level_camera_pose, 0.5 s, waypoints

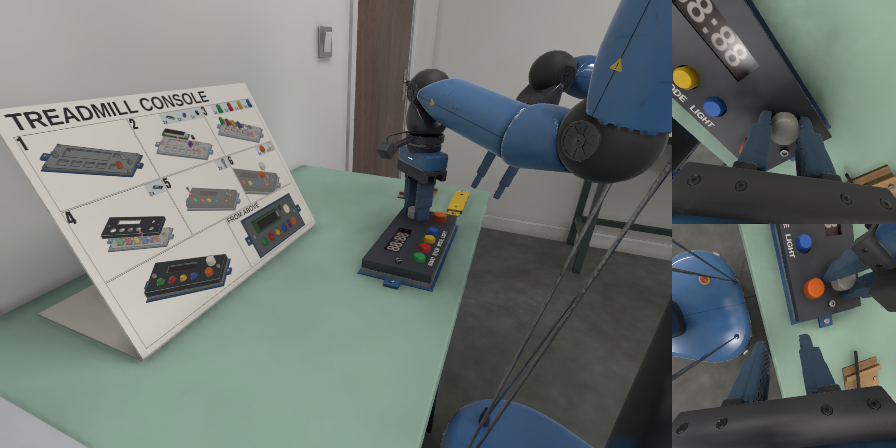R 298 241 719, -37 93 -7, -85 -31 43, 35. L 163 289 711, 0 100 0, -36 0 93, 29. Base. Camera 328, 1 41 91, 100 -2 0
R574560430463593493415469543035 L541572428500600500464500593029 B500500500

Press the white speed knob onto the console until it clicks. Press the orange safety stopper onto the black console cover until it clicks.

R578557438462593499416466541070 L541572428500600500464500593039
